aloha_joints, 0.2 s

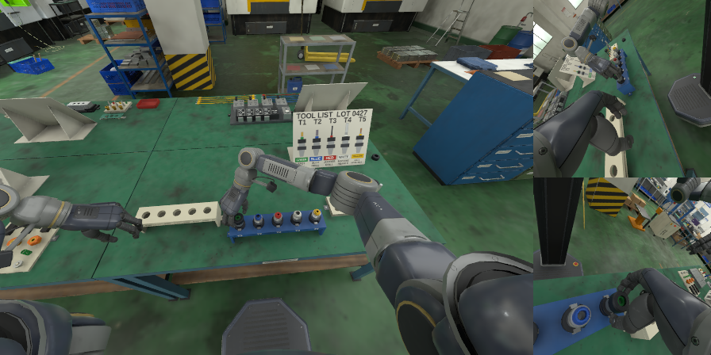R joints 4 65 -80 57 100 -82 -88, 428 70 144, 1 -1 -100, -72 69 -1, 46, tips 15 16 125, 24 77 126, 6 77 125, -10 40 66, -21 40 59. L joints 94 61 -71 96 99 -101 -73, 341 374 253, 0 0 -100, -25 97 0, 40, tips 15 -19 124, 24 -74 125, 7 -74 125, -10 -40 66, -21 -39 60. Torso joints 734. Base. Camera 111 -5 741, 64 -6 -77, -9 -100 0
[1.636, 1.064, -1.243, 1.678, 1.724, -1.766, -1.270, 0.42, 0.015, -0.019, 0.124, 0.024, -0.074, 0.125, 0.007, -0.074, 0.125, -0.010, -0.040, 0.066, -0.021, -0.039, 0.060, 0.062, 1.129, -1.388, 0.996, 1.742, -1.429, -1.541, 0.48, 0.015, 0.016, 0.125, 0.024, 0.077, 0.126, 0.006, 0.077, 0.125, -0.010, 0.040, 0.066, -0.021, 0.040, 0.059, 0.734, 0.000, 0.000, 0.000]

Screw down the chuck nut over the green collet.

[1.638, 1.062, -1.244, 1.680, 1.723, -1.766, -1.271, 0.42, 0.015, -0.019, 0.124, 0.024, -0.074, 0.125, 0.007, -0.074, 0.125, -0.010, -0.041, 0.066, -0.021, -0.039, 0.059, -0.156, 1.205, -1.384, 0.714, 1.768, -1.683, -2.005, 0.47, 0.015, 0.016, 0.125, 0.024, 0.076, 0.126, 0.006, 0.077, 0.125, -0.010, 0.040, 0.066, -0.021, 0.039, 0.060, 0.735, 0.000, 0.000, 0.000]
